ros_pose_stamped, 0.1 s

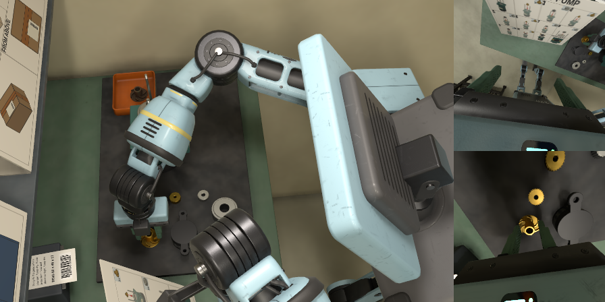R 569 -239 38, -1 1 -100, -99 16 1, 35. L 442 121 460, 0 0 -100, 0 -100 0, 110. Base. Camera 488 421 1337, -9 -54 -84, -98 22 -4
right_pose: {position: {x: 0.5695, y: -0.2389, z: 0.0380}, orientation: {x: -0.649, y: 0.761, z: 0.007, w: 0.000}}
right_gripper: {position: 0.0353}
left_pose: {position: {x: 0.4421, y: 0.1213, z: 0.4597}, orientation: {x: 1.000, y: 0.001, z: -0.001, w: 0.001}}
left_gripper: {position: 0.1100}
base: {forward: 0.0000, left: 0.0000, turn_left: 0.000}

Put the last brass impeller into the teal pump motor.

right_pose: {position: {x: 0.5690, y: -0.2382, z: 0.0381}, orientation: {x: -0.649, y: 0.761, z: 0.007, w: 0.000}}
right_gripper: {position: 0.0121}
left_pose: {position: {x: 0.4420, y: 0.1212, z: 0.4597}, orientation: {x: 1.000, y: 0.001, z: -0.001, w: 0.001}}
base: {forward: -0.0002, left: 0.0002, turn_left: 0.000}
